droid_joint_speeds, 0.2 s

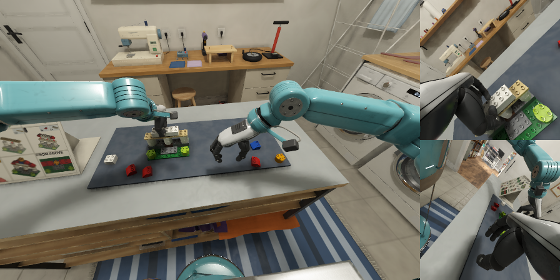R joints 91 51 -81 122 93 -58 -11, 412 -99 961, 0 0 -100, 18 98 0, 43, tips 15 18 124, 24 75 125, 6 75 125. L joints 110 33 -105 106 59 -69 81, 564 114 958, 0 0 -100, -100 2 0, 8, tips 18 -31 106, 18 -63 108, 7 -45 63. Torso joints 263. Base. Head -7 47. Camera 165 -9 1317, 68 -8 -73, -12 -99 0

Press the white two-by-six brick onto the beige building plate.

[0.00, 0.00, 0.00, -0.01, 0.00, 0.00, 0.00, 0.56, 0.000, 0.000, 0.000, 0.000, 0.000, 0.000, 0.000, 0.000, 0.000, -0.03, 0.00, -0.01, 0.00, -0.03, 0.01, 0.01, 1.00, 0.004, -0.013, -0.006, 0.001, 0.010, -0.004, 0.000, 0.000, -0.005, 0.000, 0.000, 0.000, 0.00, 0.00, 0.00]
